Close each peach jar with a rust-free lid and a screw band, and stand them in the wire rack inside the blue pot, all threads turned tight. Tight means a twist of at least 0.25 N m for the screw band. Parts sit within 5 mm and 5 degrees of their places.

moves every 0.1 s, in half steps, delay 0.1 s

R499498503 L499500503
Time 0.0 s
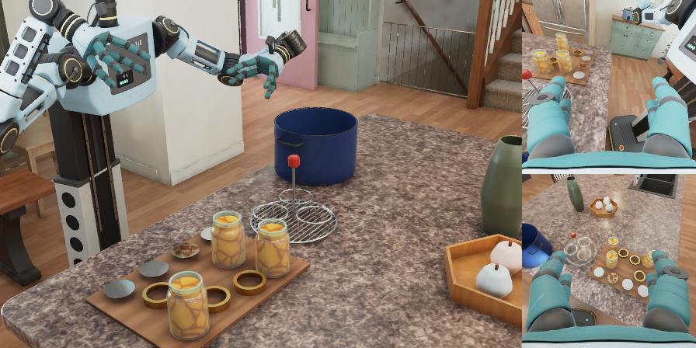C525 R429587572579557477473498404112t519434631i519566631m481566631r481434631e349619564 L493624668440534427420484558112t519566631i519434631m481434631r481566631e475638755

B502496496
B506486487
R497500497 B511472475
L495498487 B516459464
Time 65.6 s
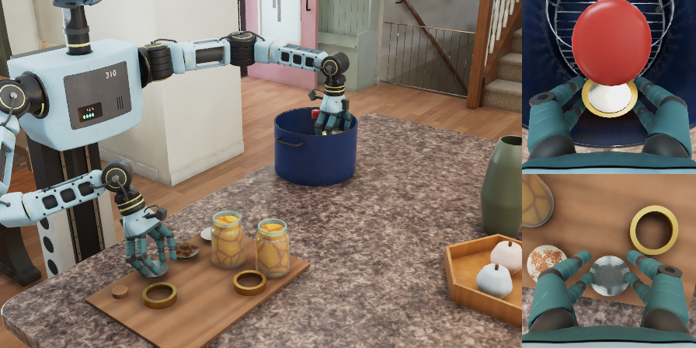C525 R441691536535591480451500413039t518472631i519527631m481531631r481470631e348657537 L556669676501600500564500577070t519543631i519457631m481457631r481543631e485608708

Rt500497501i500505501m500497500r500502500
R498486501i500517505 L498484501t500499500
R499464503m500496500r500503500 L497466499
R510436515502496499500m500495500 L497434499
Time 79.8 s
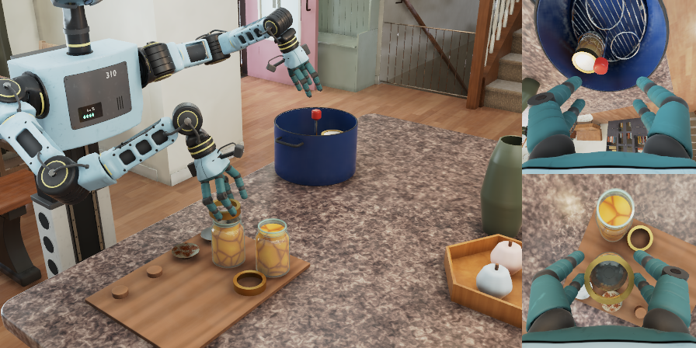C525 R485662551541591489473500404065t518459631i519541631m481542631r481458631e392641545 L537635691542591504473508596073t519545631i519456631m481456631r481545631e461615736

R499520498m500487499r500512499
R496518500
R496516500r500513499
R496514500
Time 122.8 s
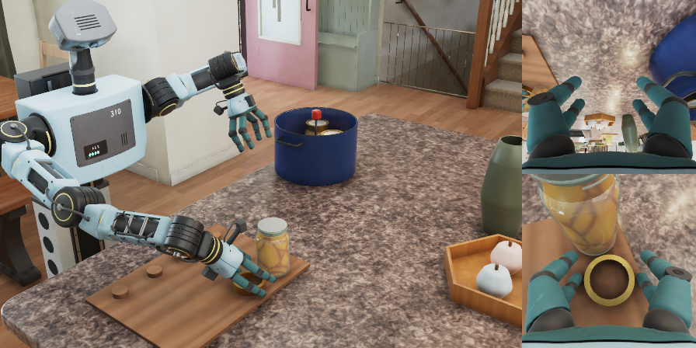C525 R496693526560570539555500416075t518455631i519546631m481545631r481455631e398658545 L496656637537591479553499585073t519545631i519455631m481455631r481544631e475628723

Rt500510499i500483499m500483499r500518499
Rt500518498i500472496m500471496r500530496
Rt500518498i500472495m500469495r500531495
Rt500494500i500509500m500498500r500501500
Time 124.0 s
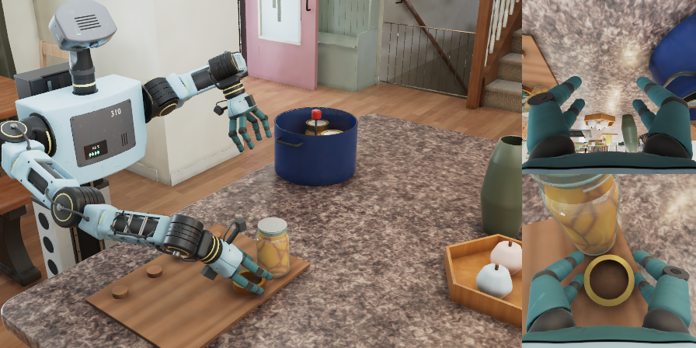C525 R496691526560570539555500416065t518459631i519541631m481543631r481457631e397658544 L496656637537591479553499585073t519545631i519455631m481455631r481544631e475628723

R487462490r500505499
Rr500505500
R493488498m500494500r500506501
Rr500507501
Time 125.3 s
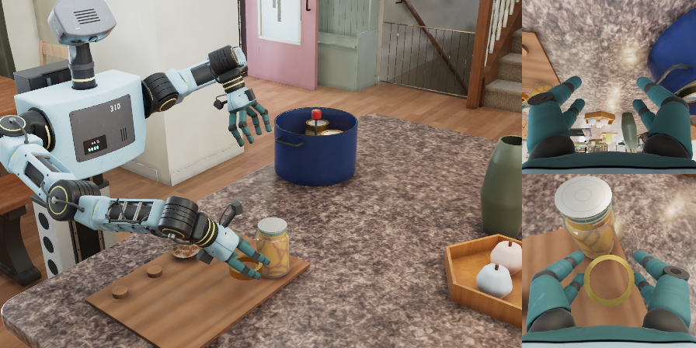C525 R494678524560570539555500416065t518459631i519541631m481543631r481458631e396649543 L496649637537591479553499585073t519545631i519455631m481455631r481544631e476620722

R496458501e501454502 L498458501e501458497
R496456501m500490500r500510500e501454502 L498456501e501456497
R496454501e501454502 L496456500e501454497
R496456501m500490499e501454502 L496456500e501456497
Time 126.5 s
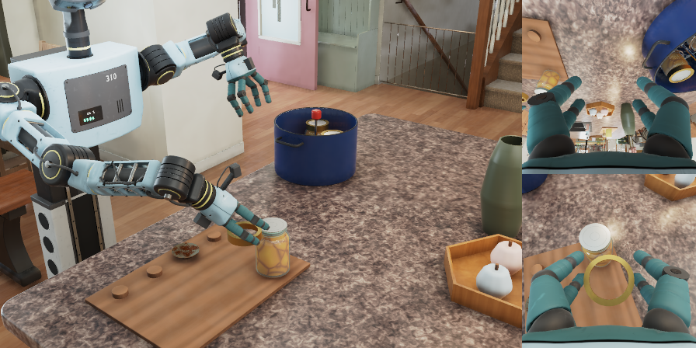C525 R494659524560570539555500416065t518459631i519541631m481542631r481458631e396630543 L496630637537591479553499585073t519545631i519455631m481455631r481544631e475601723

Rr500513499
hold
hold
R495496510500506500500m500487499
R497496520500514500500r500513499
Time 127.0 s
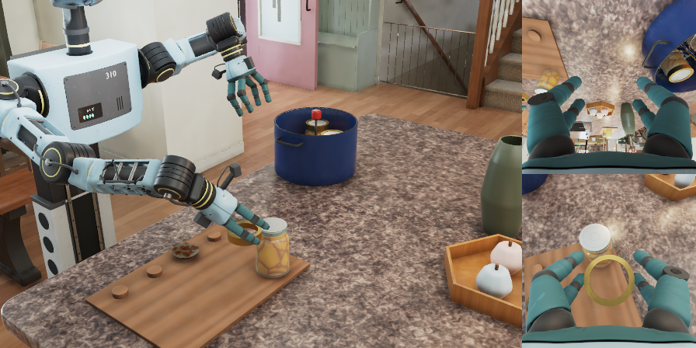C525 R495659524560570539555500416065t518459631i519541631m481542631r481458631e396631543 L496630637537591479553499585073t519545631i519455631m481455631r481544631e475601723

R497496537498524501500
R498496550498530501500m500486499r500514499
R497494559500534500500
R498494561501536497500
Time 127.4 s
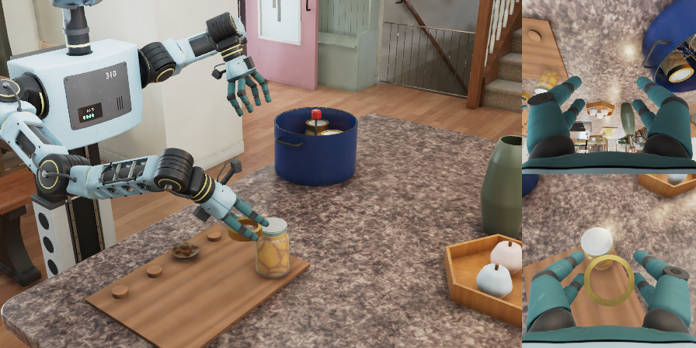C525 R495659530564571530543499410065t518459631i519541631m481542631r481458631e391642544 L496630637537591479553499585073t519545631i519455631m481455631r481544631e475601723

R499494552501530497500
R498496539503524497500m500485499
R498496522r500515499
hold
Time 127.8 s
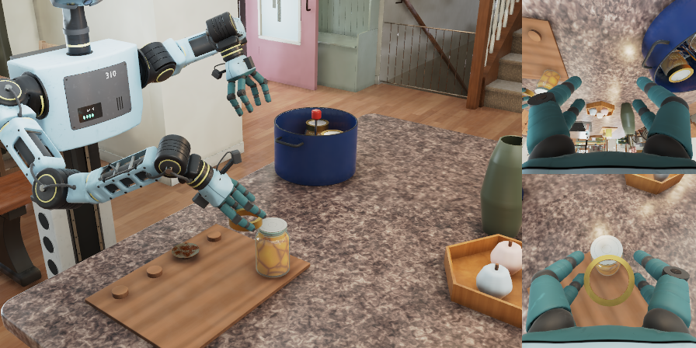C525 R495658538569570519527500404065t518459631i519541631m481542631r481458631e388648547 L496630637537591479553499585073t519545631i519455631m481455631r481544631e475601723

hold
Rm500484499
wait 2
Rr500516499
hold
Rm500483499
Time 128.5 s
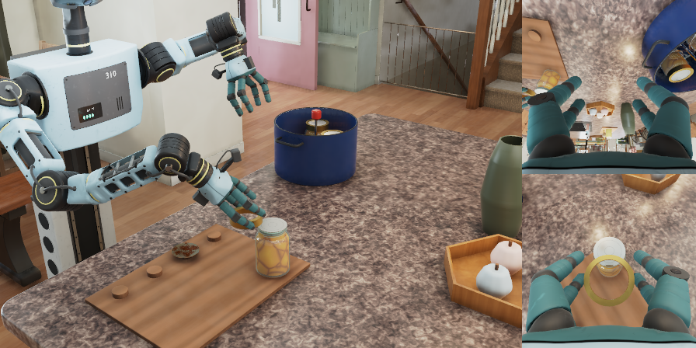C525 R495658538570569519526500403065t518459631i519541631m481542631r481458631e388649547 L496630637537591479553499585073t519545631i519455631m481455631r481544631e475601723

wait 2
R510500505499500496500r500517499
R524500508500500494500m500483499
R541500512501500491500
R548500514503500490500m500482498
R548502514502500489500
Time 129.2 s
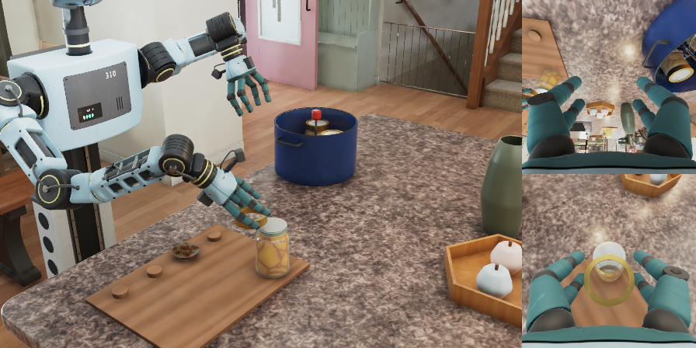C525 R500658540572567519526500403065t518459631i519541631m481542631r481458631e391647549 L496630637537591479553499585073t519545631i519455631m481455631r481544631e475601723

R544506513502500489500
R536510510503502490500r500518498
R524514506
R512518504m500482498
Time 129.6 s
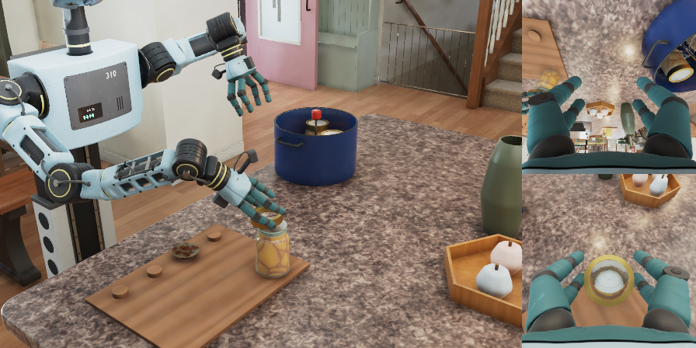C525 R508660542575563520526500403065t518459631i519541631m481542631r481458631e395645552 L496630637537591479553499585073t519545631i519455631m481455631r481544631e475601723

R505520502
R500520500499500498500m500481498
R498518501r500519498
R496514500
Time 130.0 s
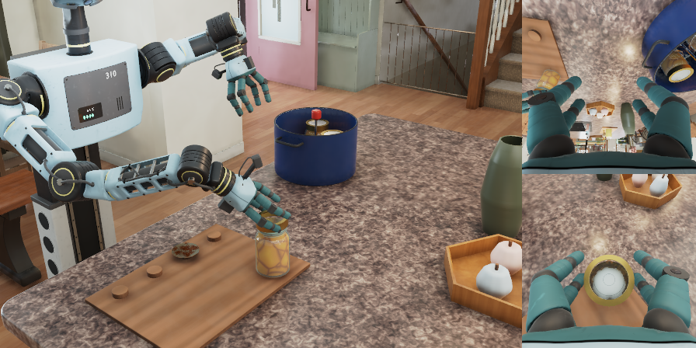C525 R509663542576562520525500403065t518459631i519541631m481542631r481458631e395646553 L496630637537591479553499585073t519545631i519455631m481455631r481544631e475601723

R496512501
R496508500
hold
Rm500480498
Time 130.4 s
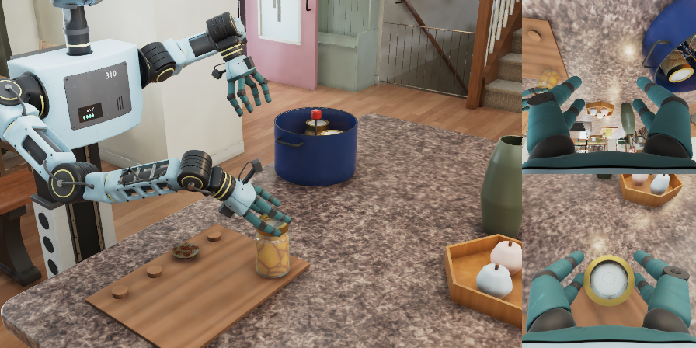C525 R509665542576562520525499403065t518459631i519541631m481542631r481458631e395647553 L496630637537591479553499585073t519545631i519455631m481455631r481544631e475601723

Rr500520498
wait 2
Rt500488500i500512500m500492501r500508501
Rt500482500i500519500m500502504r500497503
Rt500483500m500506504r500494504
Rm500508503r500491503
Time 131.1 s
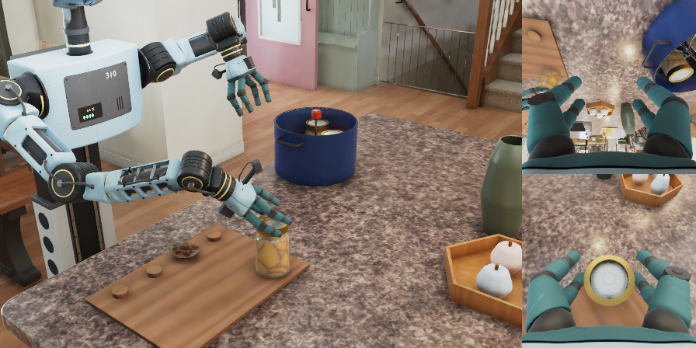C525 R509665542576562520525499403090t518446631i519552631m481544633r481456633e395647553 L496630637537591479553499585073t519545631i519455631m481455631r481544631e475601722

Rm500511500r500488500
Rm500512497r500488497
R494502500502500495500
R484508498504500488500m500506497r500494497
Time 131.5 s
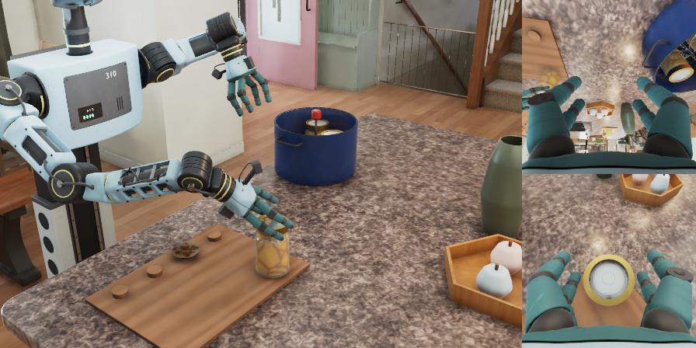C525 R509666542576562520525499403103t518440631i519559631m481555633r481444633e395647553 L496630637537591479553499585073t519545631i519455631m481455631r481544631e475601723

R477522496507500478500m500503498
R469536493509502467500m500502499e445560506
R470550494511502457500
R474560495512502453500
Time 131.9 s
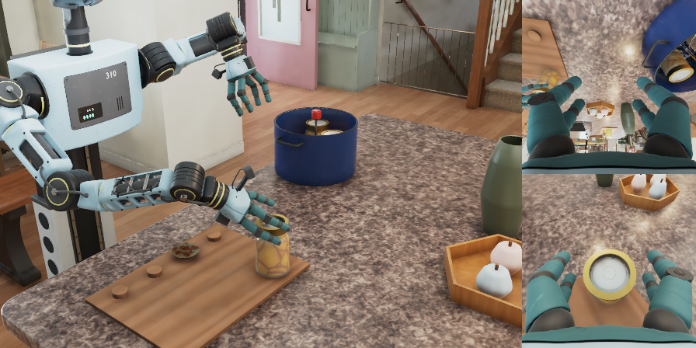C525 R506669541583551522525500403103t518440631i519559631m481560631r481440631e387656554 L496630637537591479553499585073t519545631i519455631m481455631r481544631e475601723

R486566497512502453500
R495568498511502455500
R502564499509504462500
R506556500507504469500
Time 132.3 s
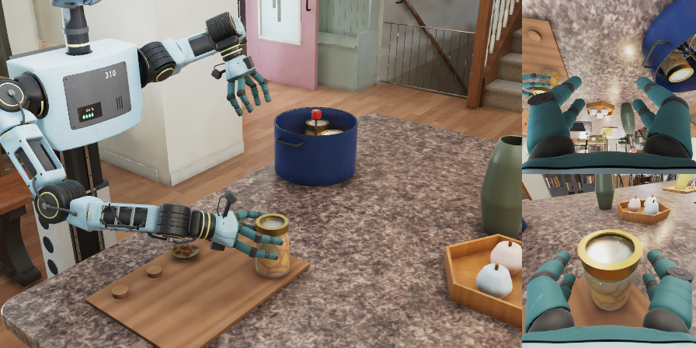C525 R505679541593526524525500403103t518440631i519559631m481560631r481440631e384662561 L496630637537591479553499585073t519545631i519455631m481455631r481544631e475601723

R505540502505502479500
hold
R499508503
R498500501501500497500
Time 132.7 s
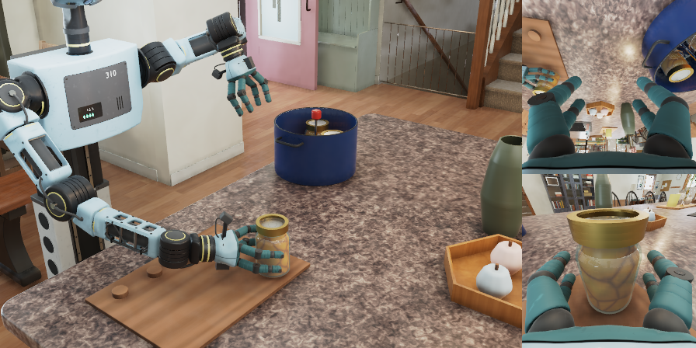C525 R506686541596515524524500403103t518440631i519559631m481560631r481440631e387662564 L496630637537591479553499585073t519545631i519455631m481455631r481544631e475601723

hold
hold
hold
Rt500505500i500495500m500495500r500506500 Lt500502500i500498500m500498500r500503500
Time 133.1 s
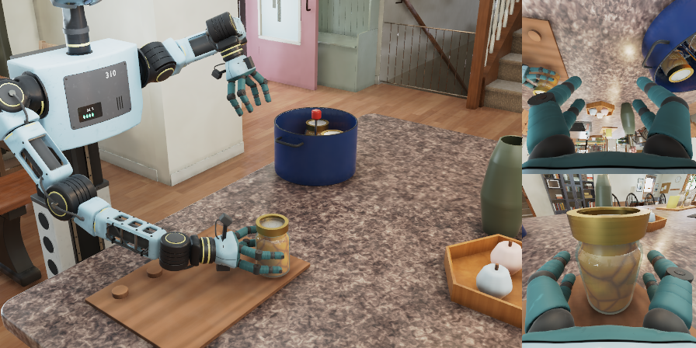C525 R506686541596514524524500403103t518440631i519559631m481560631r481440631e387662564 L496630637537591479553499585073t519545631i519455631m481455631r481544631e475601723

hold
Rt500505500i500495500m500495500
Rt500505500i500495500m500495500r500505500 Lr500501500
Rt500505500i500495500m500495500r500505500
Rt500505500i500495500m500495500r500505500
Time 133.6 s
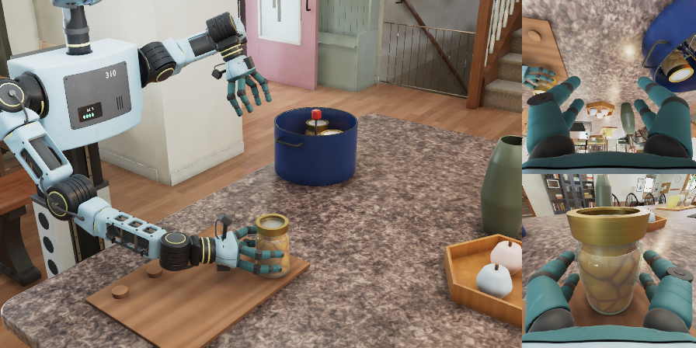C525 R506686541596514524524500403088t518448631i519553631m481553631r481448631e387662564 L496630637537591479553499585077t519546631i519454631m481454631r481547631e475601723

Rt500505500i500495500m500495500r500505500
Rt500505500i500495500m500495500r500505500
Rt500505500i500495500m500495500r500505500
Rt500505500i500495500m500495500r500505500
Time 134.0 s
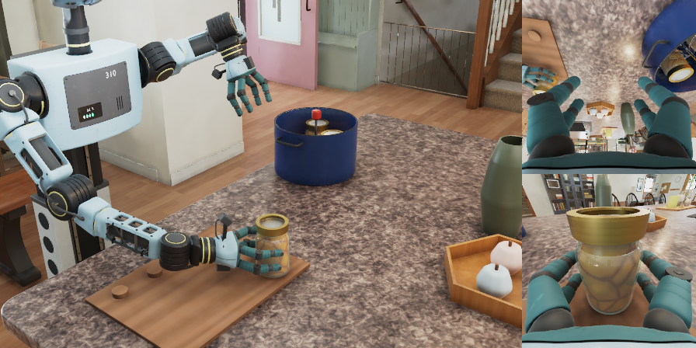C525 R506686541596514524524500403077t518454631i519547631m481548631r481453631e387662564 L496630637537591479553499585077t519547631i519454631m481453631r481547631e475601723

Rt500505500i500495500m500495500r500505500
Rt500501500i500499500m500499500r500501500
Rt500509500i500484500m500485500r500515500
Rt500519499i500470497m500470497r500530497
R496494500t500527496i500459492m500460492r500540492 L495498498
R491476499 L482502486503502503500
R481452501m500461492 L467504470507506506500
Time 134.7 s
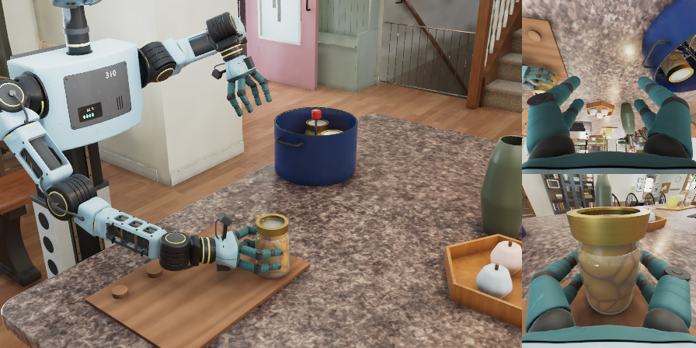C525 R506686541596514524524500403071t518457631i519545631m481545631r481457631e386662564 L496630637537591479553499585077t519547631i519454631m481453631r481547631e476600722

R457432517499492503500i500460492 L445508446512512508500
R430426540498484505500 L425510428515516511500
R408442566497476508500 L412512416517520515500
R394464582497470508500 L407512409517520517500
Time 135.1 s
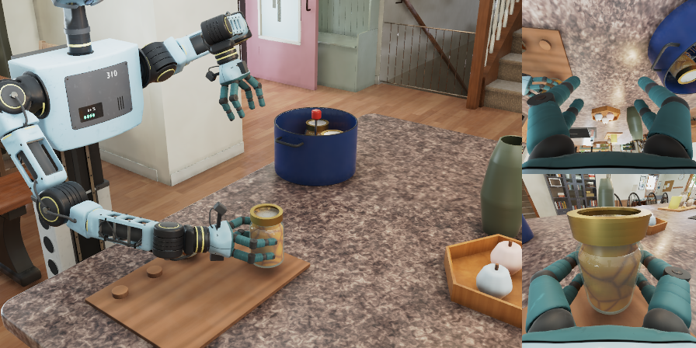C525 R501678543595516526527500404071t518458631i519545631m481545631r481457631e379666563 L490632630532593482557496582077t519547631i519454631m481453631r481547631e479593715

R391484589496466506500 L406514408516522519500
R391492594498464505500 L407516405516522519500
R391494594499462503500 L407516405514522520500e508456366
R391496594500462500500 L406516406514522520500e499464365
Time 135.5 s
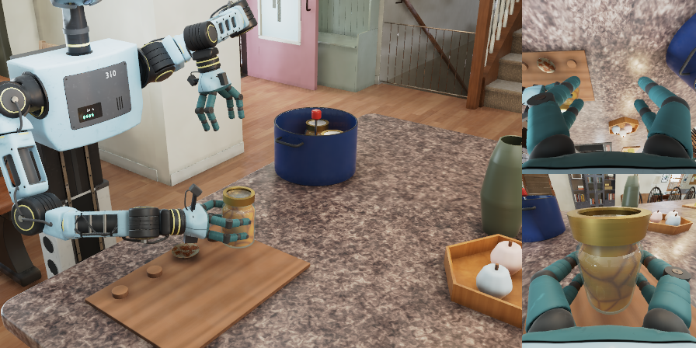C525 R482674559588521543544500410071t518458631i519545631m481545631r481457631e361673563 L473634613519598490568494573077t519547631i519454631m481453631r481547631e485580689

R391496594502462499500 L406516406514522518500
R390496592503462497500 L406520408512522519500
R392496591505464496500 L412532412512522519500
R395498590506464493500 L420544422509520518500
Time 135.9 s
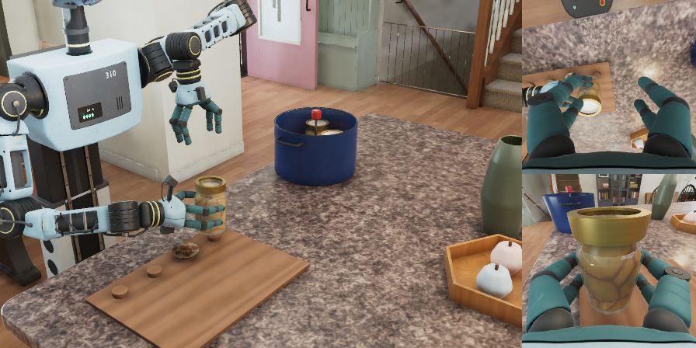C525 R464674574577521560561500421071t518458631i519545631m481545631r481457631e348675565 L458637598508600497577496564077t519547631i519454631m481453631r481547631e483577667

R410498578506470493500 L442552443506514515500
R430496562504476494500 L466552468
R457496538 L485538489500504504500
R478496521 L495520498
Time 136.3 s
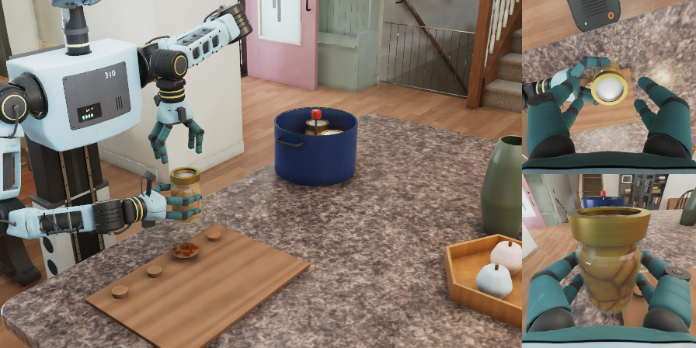C525 R450674586568517572573500431071t518458631i519545631m481545631r481457631e339675568 L449646588501600501582499558077t519547631i519454631m481453631r481547631e482581656

R493496509501496497500
hold
R498496501502498499500
hold
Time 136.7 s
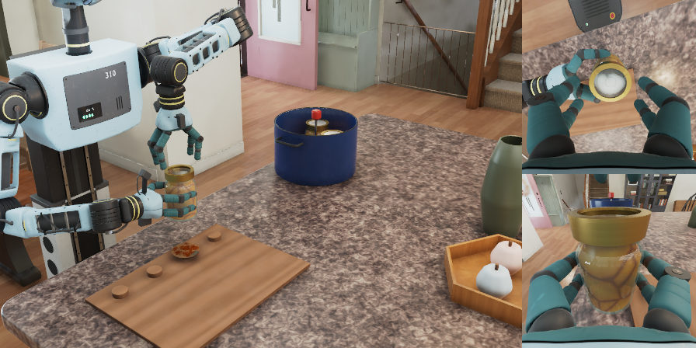C525 R448674587566517573574500433071t518458631i519545631m481545631r481457631e339675568 L449647588500600500582500557077t519547631i519454631m481453631r481547631e482581656

hold
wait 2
R499498503
R501498504 L500500504
hold
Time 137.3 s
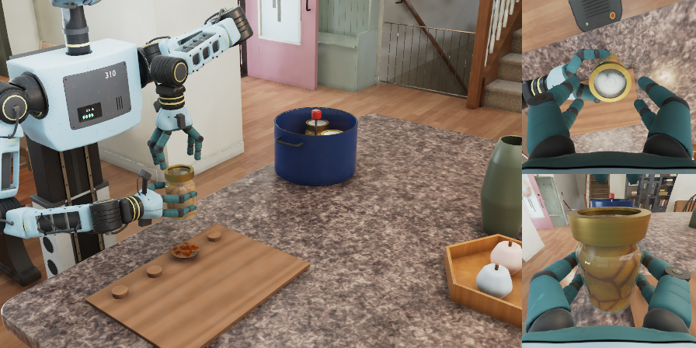C525 R448674587566516574575500433071t518458631i519545631m481545631r481457631e339675568 L449647588500600500582500557077t519547631i519454631m481453631r481547631e482581656

hold
hold
hold
L499510503500494500500
L500522504500488500500
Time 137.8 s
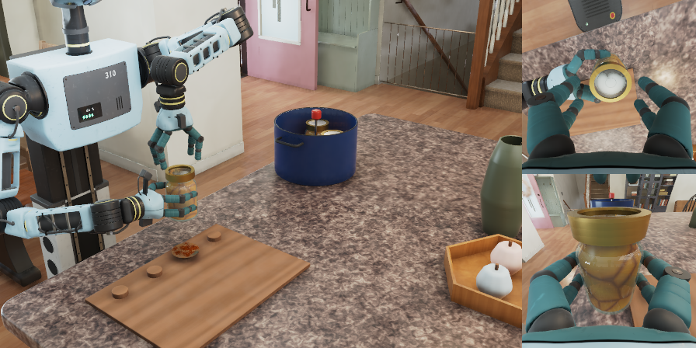C525 R449674587566516574575500433071t518458631i519545631m481545631r481457631e339675568 L449647588500600500582500557077t519547631i519454631m481453631r481547631e482581656

L501534504500482500500
L501540504500480500500
L501540504500480500500
L501534504499482498500
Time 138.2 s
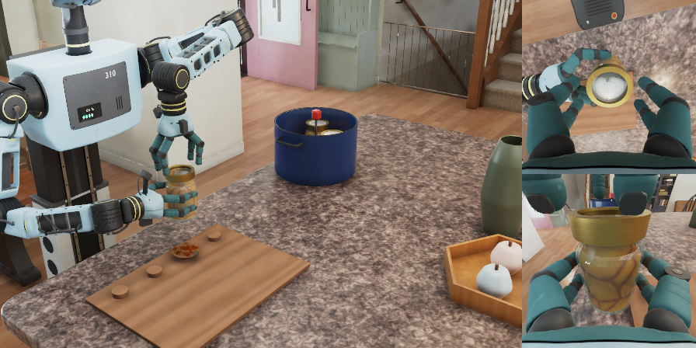C525 R449674587566516574575500433071t518458631i519545631m481545631r481457631e339675568 L450652588500600500577500564077t519547631i519454631m481453631r481547631e483583656

L500524504
hold
L499504503498498501500
hold
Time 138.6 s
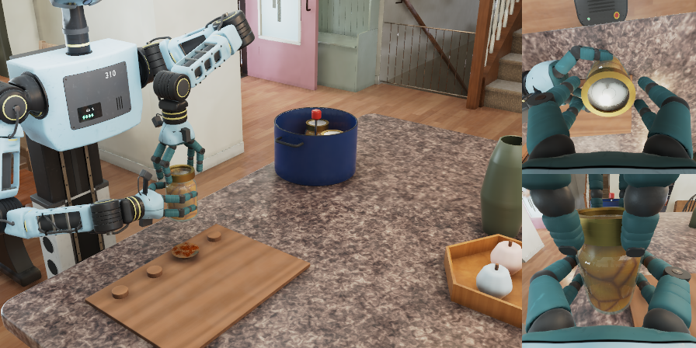C525 R449674587566516574575500433071t518458631i519545631m481545631r481457631e339675568 L450657589500600500572499570077t519547631i519454631m481453631r481547631e483584655

L499498503
hold
Lt500495500i500504500m500505500r500496500
hold
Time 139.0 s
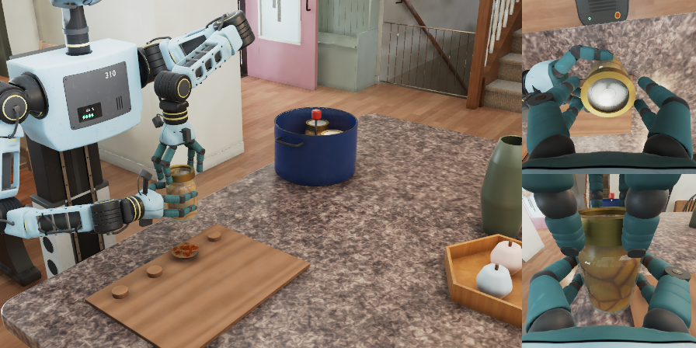C525 R449674587566516574575500433071t518458631i519545631m481545631r481457631e339675568 L450657589500600500571500570077t519547631i519454631m481453631r481547631e483584656

Lt500495500i500504500r500496500
L498498501500502500500t500495500i500504500m500505500r500495500
Lt500495500i500504500m500505500
Lt500495500i500504500m500505500r500495500
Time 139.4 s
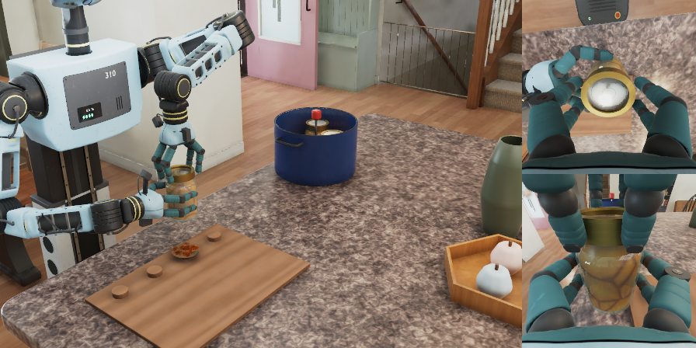C525 R449674587566516574575500433071t518458631i519545631m481545631r481457631e339675568 L450657589500600500572500570066t519540631i519458631m481459631r481542631e483584655

L497500503500502500500t500499500i500505500m500500499r500495500
Lr500495500
L497498503500526500500t500495500i500506500m500507500r500494500
L499498503499566498500t500485498i500521497m500523497r500479497
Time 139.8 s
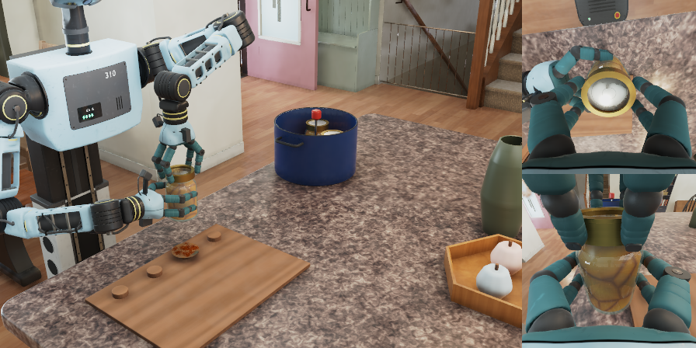C525 R449674587566516574575500433071t518458631i519545631m481545631r481457631e339675568 L450657589500600500573500569062t519539631i519460631m481459631r481539631e483585655

L499498503499604498500t500476495i500534491m500536491r500466491
L499498503500626500500t499475494i500538489m500539489r500462489
L497500503500634500500t499476494i500537489r500464489
L497498503500638500500
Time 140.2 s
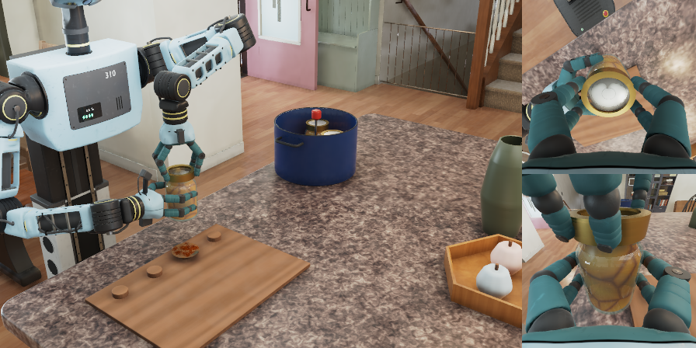C525 R449674587566516574575500433071t518458631i519545631m481545631r481457631e339675568 L450657589500600500598500520057t519536631i519462631m481462631r481537631e485588656

L497498503500638500500
L496498501500638500500
L497498503502638499500
L497498503500638500500
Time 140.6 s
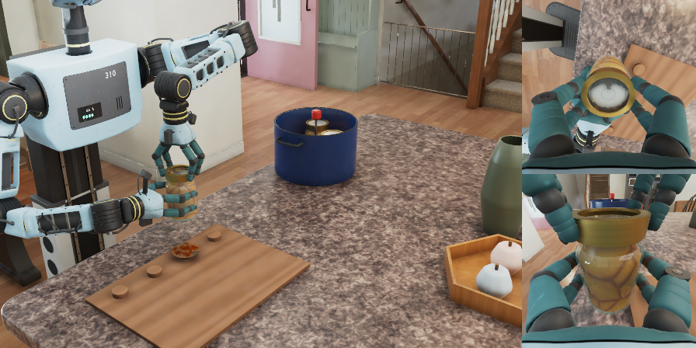C525 R449674588566516574575500433071t518457631i519545631m481545631r481457631e339675568 L450657589500600500588500453057t519536630i519462631m481462631r481537631e486591656

L497498503500638500500
L497498503500638500500
R498498501 L497498503502638499500
L497498503502638499500
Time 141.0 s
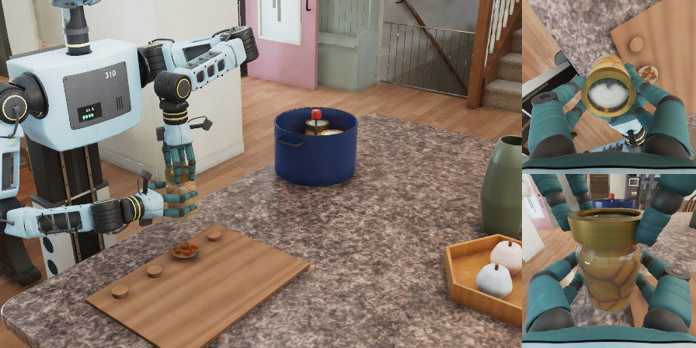C525 R449674588566516574575500433071t518457631i519545631m481545631r481457631e339675568 L450657588500600499520499402057t519536630i519462631m481462631r481537631e487595656

L497498503502638499500
L498498505502638499500
L498500505502638499500
L500500504502638499500
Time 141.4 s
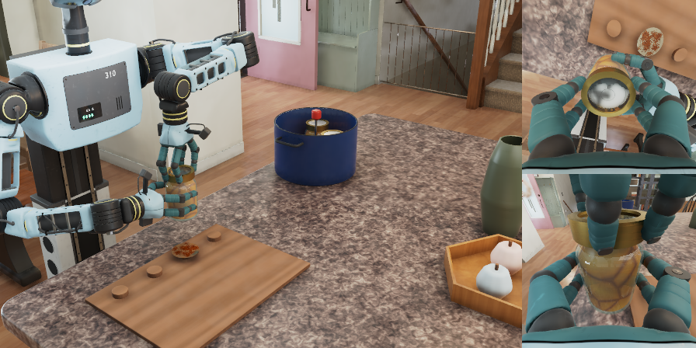C525 R449674588566516574575500433071t518457631i519545631m481545631r481457631e339675568 L450657588500600499446499416057t519536630i519462631m481462631r481537631e487598655

L500500504502638499500
L499502503499638498500
L499502503499638498500
L499502503501638497500
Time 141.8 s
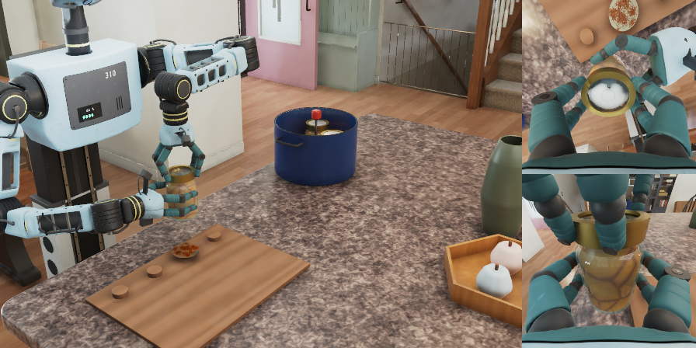C525 R449674588566516574575500433071t518458631i519545631m481545631r481457631e339675568 L450658588499600500405499470057t519536630i519462631m481462631r481537631e488600655

L499502503501638497500
L499504503501638497500
L499504503499638498500
L499504503499638498500
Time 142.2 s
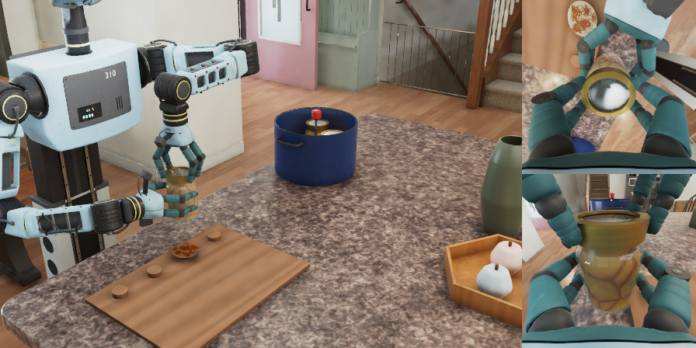C525 R449674588566516574575500433071t518458631i519545631m481545631r481457631e339675568 L450658588500600500416500554057t519536630i519462631m481462631r481537631e488603655

L499502503499638498500
L499502503501638497500
L499500503501638497500
L499500503499638498500
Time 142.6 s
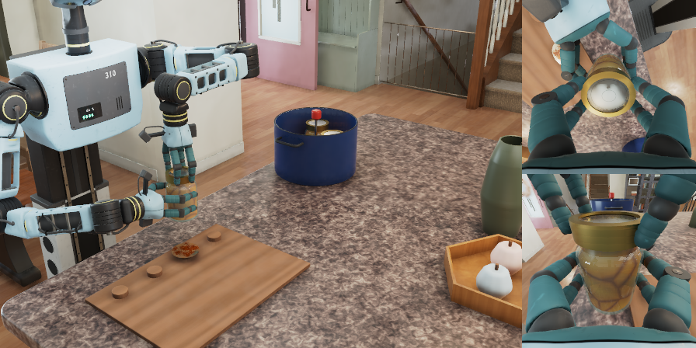C525 R449674587566516574575500433071t518458631i519545631m481545631r481457631e339675568 L450658589500600500478500598057t519536630i519462631m481462631r481537631e488605655

L499500503500614500500
L499500503500572500500
hold
hold
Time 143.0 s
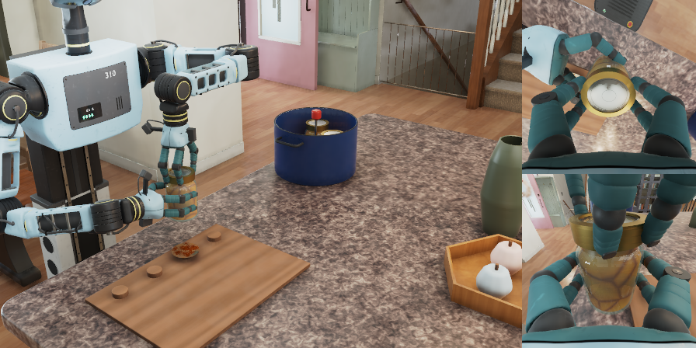C525 R449674587566516574575500433071t518458631i519545631m481545631r481457631e339675568 L450658589500600500536501593057t519536630i519462631m481462631r481537631e488606655

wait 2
Lt499482497i500528494m500529494r500472494
Lt500494499i500510499m500510499r500490499
Lt500501500i500499500m500499500r500501500
L499500503500492500500t500503500i500497500m500497500r500503500
L499500503500452500500t500505500i500495500m500495500r500505500
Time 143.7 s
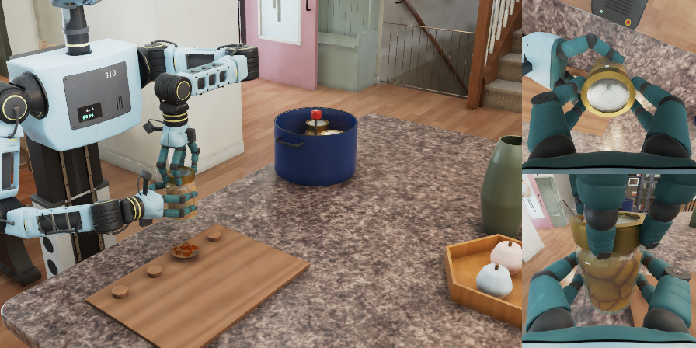C525 R449674587566516574575501433071t518458631i519545631m481545631r481457631e339675568 L450658589500600500538500593061t519537630i519461631m481460631r481539631e488606655

L499500503500408500500t500510500i500492500m500492500r500509500
L497500503500374500500t499509501i500492500
L496500501500360500500t499505501i500496500m500497500r500504500
L496500501500354500500i500499500e500490500
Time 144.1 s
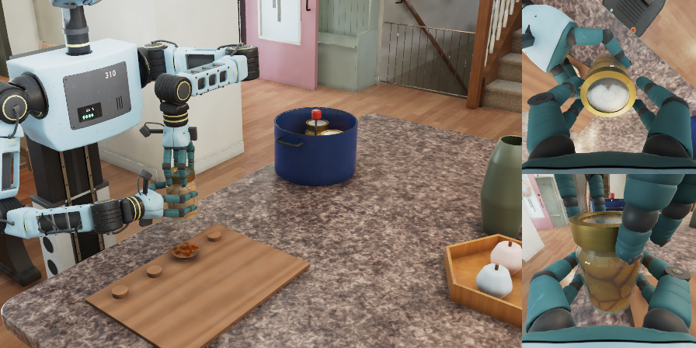C525 R449674587566516574575500433071t518458631i519545631m481545631r481457631e339675568 L450659589500600500489500599078t519547631i519453631m481453631r481546631e488605655

L498498501500352500500t500499500i500501500
L499498503500352500500
L499498503500354500500
L499498503500354500500
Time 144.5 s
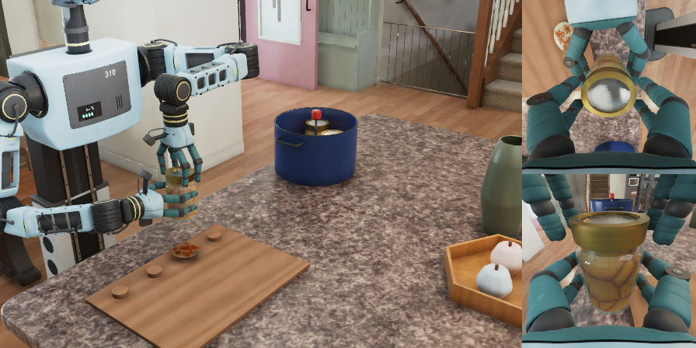C525 R449674587566516574575500433071t518458631i519545631m481545631r481457631e339675568 L450659589500600500419500559077t519546631i519453631m481453631r481546631e488604655

L499498503500354500500e498488501
L497498503499352498500
L497498503499352498500
L496498501500352500500
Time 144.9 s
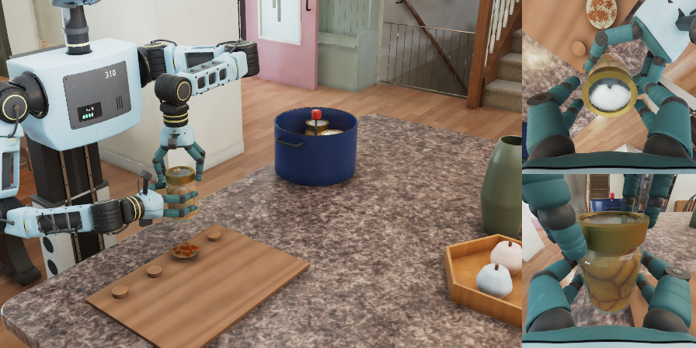C525 R449674587566516574575500433071t518458631i519545631m481545631r481457631e339676568 L450659589500600500402500480077t519546631i519453631m481453631r481546631e488602655

L498500501500360500500
L499500503500400500500
L499500503500444500500
hold
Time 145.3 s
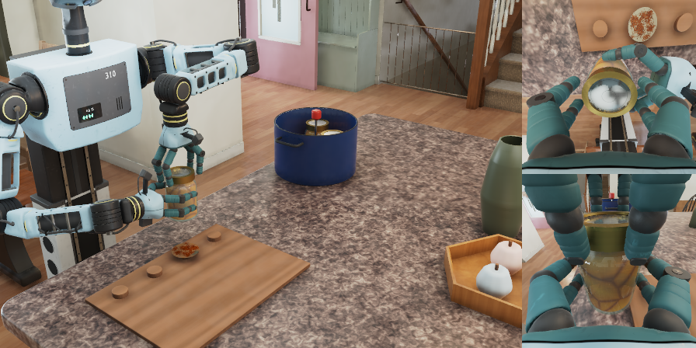C525 R449674587566516574575500433071t518458631i519545631m481545631r481457631e339676568 L450659589500600500436500423077t519546631i519453631m481453631r481546631e488602655

hold
hold
hold
Lt500495500i500505500m500505500r500495500
hold
